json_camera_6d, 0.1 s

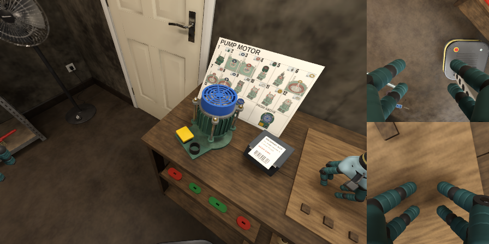R 471 197 499, 0 66 75, -54 -63 56, 25, tips 18 -22 130, 19 20 129, -19 20 129, -19 -20 130. L -416 100 334, 0 66 75, 100 -6 5, 56, tips 19 36 131, 19 -36 131, -19 -37 131, -19 36 131. Base. Head -4 49. Camera 559, 0 -66 -75
{"right": {"position": [0.471, 0.197, 0.499], "rotation": [-0.845, 0.402, -0.354, -0.535, -0.635, 0.557], "gripper": 0.025, "thumb": [0.018, -0.022, 0.130], "index": [0.019, 0.020, 0.129], "middle": [-0.019, 0.020, 0.129], "ring": [-0.019, -0.020, 0.130]}, "left": {"position": [-0.416, 0.100, 0.334], "rotation": [-0.071, -0.752, 0.656, 0.997, -0.055, 0.045], "gripper": 0.056, "thumb": [0.019, 0.036, 0.131], "index": [0.019, -0.036, 0.131], "middle": [-0.019, -0.037, 0.131], "ring": [-0.019, 0.036, 0.131]}, "base": [0.000, 0.000, 0.000], "head": [-0.069, 0.850]}

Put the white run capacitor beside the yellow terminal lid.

{"right": {"position": [0.471, 0.197, 0.498], "rotation": [-0.845, 0.402, -0.353, -0.535, -0.635, 0.558], "gripper": 0.035, "thumb": [0.018, -0.026, 0.131], "index": [0.019, 0.026, 0.131], "middle": [-0.019, 0.026, 0.131], "ring": [-0.019, -0.026, 0.132]}, "left": {"position": [-0.416, 0.100, 0.334], "rotation": [-0.071, -0.752, 0.656, 0.997, -0.056, 0.045], "gripper": 0.056, "thumb": [0.019, 0.036, 0.131], "index": [0.019, -0.037, 0.131], "middle": [-0.019, -0.037, 0.131], "ring": [-0.019, 0.036, 0.131]}, "base": [0.000, 0.000, 0.000], "head": [-0.071, 0.849]}
